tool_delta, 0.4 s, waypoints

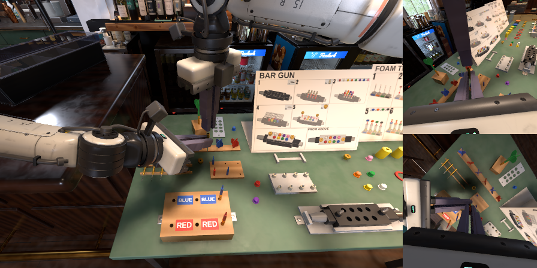R 18 271 319, 0 100 0, 74 0 67, 6. L 13 329 314, 64 50 58, 67 0 -74, 7. Base. Camera 1351, 0 69 72, 100 0 0

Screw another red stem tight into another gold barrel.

R500500515500500502494 L500500500500500500493 B500500500
